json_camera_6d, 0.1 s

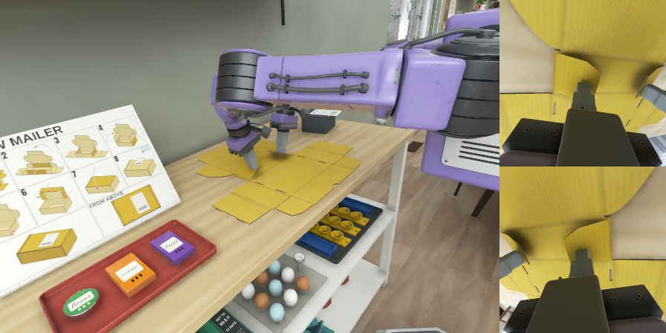R 109 -60 1005, -10 97 24, 68 -11 73, 0. L 9 -5 912, 28 76 59, 63 -61 48, 0. Base. Camera 423, -10 -90 -43
{"right": {"position": [0.109, -0.060, 1.005], "rotation": [-0.729, -0.230, 0.644, 0.677, -0.111, 0.727], "gripper": 0.000}, "left": {"position": [0.009, -0.005, 0.912], "rotation": [-0.726, -0.233, 0.647, 0.627, -0.611, 0.484], "gripper": 0.000}, "base": [0.000, 0.000, 0.000]}

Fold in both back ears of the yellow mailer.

{"right": {"position": [0.106, -0.046, 1.007], "rotation": [-0.730, -0.235, 0.642, 0.681, -0.164, 0.714], "gripper": 0.000}, "left": {"position": [0.014, 0.005, 0.921], "rotation": [-0.726, -0.234, 0.647, 0.641, -0.570, 0.513], "gripper": 0.000}, "base": [0.000, 0.000, 0.000]}
